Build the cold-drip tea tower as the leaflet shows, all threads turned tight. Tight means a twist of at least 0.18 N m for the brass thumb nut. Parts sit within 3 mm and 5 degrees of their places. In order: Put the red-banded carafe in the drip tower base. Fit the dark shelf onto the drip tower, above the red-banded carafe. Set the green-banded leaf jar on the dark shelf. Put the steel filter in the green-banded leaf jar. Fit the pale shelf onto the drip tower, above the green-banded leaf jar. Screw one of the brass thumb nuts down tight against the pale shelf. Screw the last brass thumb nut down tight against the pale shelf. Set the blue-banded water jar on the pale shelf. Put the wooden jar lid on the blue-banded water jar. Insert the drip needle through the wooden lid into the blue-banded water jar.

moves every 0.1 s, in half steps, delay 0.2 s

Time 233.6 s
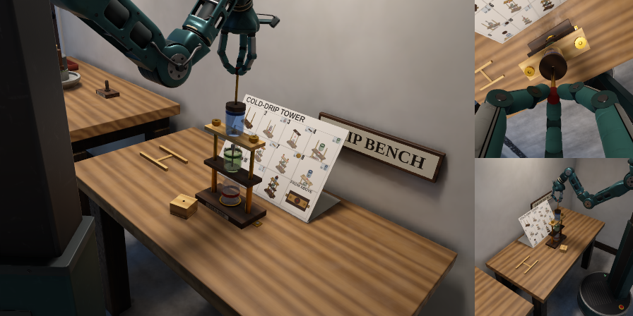C527 R502557505500600499476499403010t500486652i511507652m489506651e464543453

Ri489492493
R500502500i489492493
R500516498i489492493
R500534498i489492493
R500552500i489492493
R500562500i489492493
R500558500i489492493
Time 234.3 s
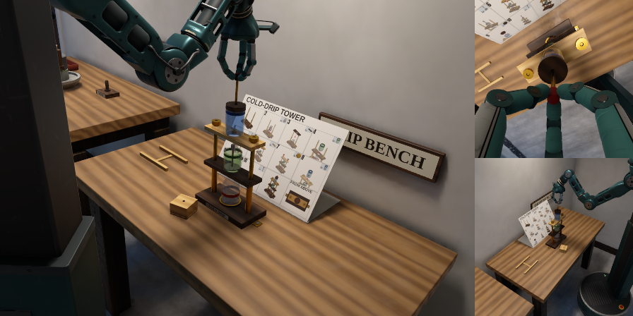C527 R502562505500600499476499403010t500486652i511507652m489506651e463545452

R500548500i489492493
R500536500i489492493
R498524500i489492493
R498512498i489492493
Ri489492493
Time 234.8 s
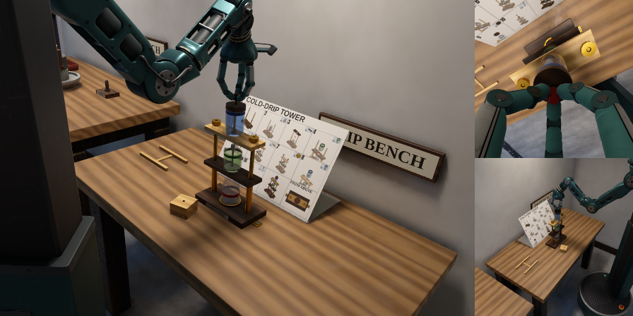C527 R502575505499600499475499403010t500486652i511507652m489506651e459550448

Ri489492494m509495496
Ri489492494
Rt500506497i492494495m507496497
R500500500t500502499i497498498m502499498
Rt500499500i501500500m500500499
R500498502t500499500m499501500
R500494502t500498500i501501500m498501500
R500480500t500498500i502501500m498501500
R502464498t500494500i506503500m494503500
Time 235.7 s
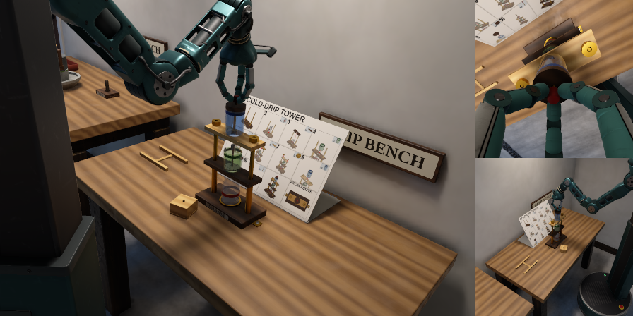C527 R502576505499600499476499403013t500484652i513507652m488507652e458551447

R505450486500502500500t500489500i511506500m489506500
R510446469500504500500t500484500i515508500m485509500
R520456439500504500500t500482500i517510500m483510500
R526474414500506500500t500483500i516509500m484509500
R527496400500506500500m489506501
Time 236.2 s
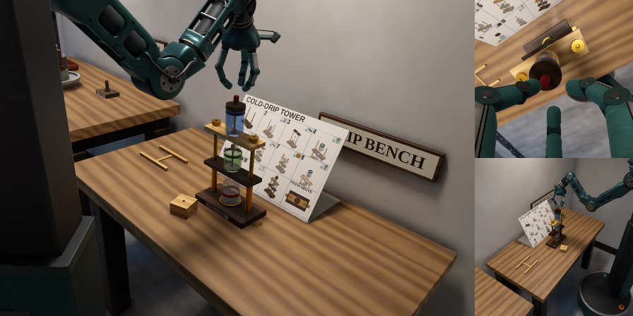C527 R504565501500600499474499403040t500470652i524514652m476514652e462548448

R528514396500504500500t500495500
R526528396
R525534402498502500500
R525536410
R524532420
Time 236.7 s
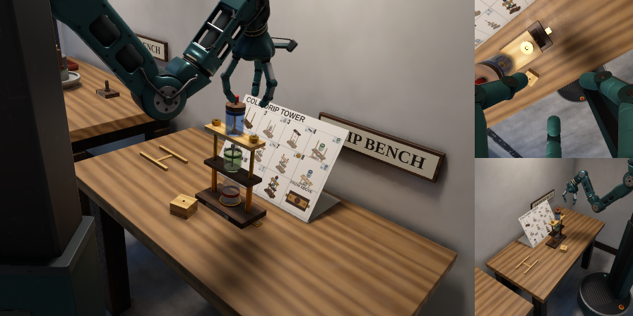C527 R511567474500600500470500404069t500457652i537522652m463521653e464554434

R518524439
R511516461
R505508480500498500500
hold
hold
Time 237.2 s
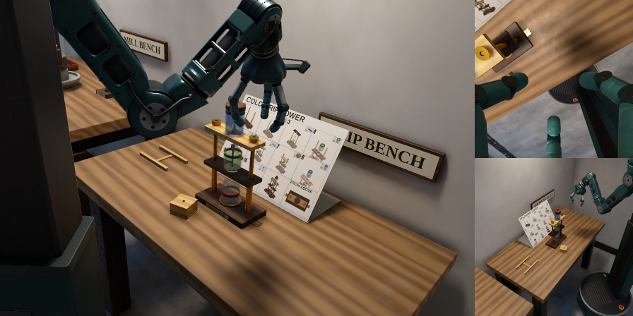C527 R516574457500600500470500405070t500457652i538522652m463521653e463558423

hold
hold
hold
hold
hold
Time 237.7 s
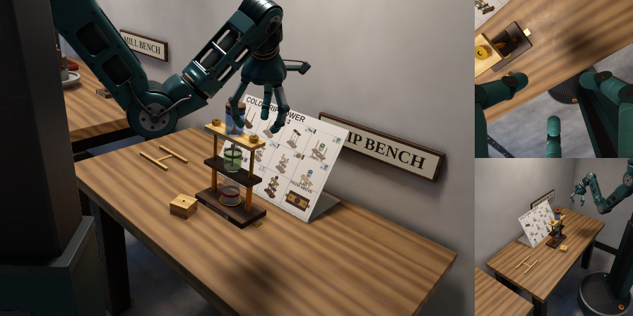C527 R516574457500600500471500404070t500457652i538522652m463521653e463558423

hold
hold
hold
hold
hold
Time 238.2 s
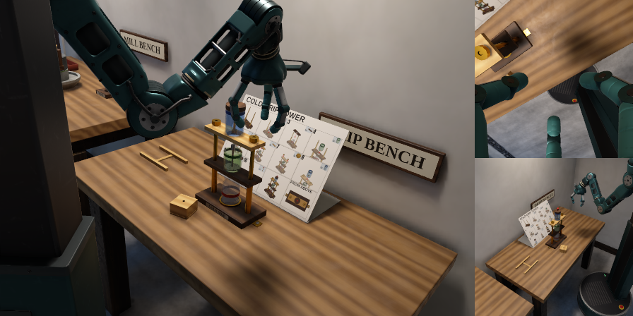C527 R516574457500600500471500404070t500457652i538522652m463521653e463558423

done
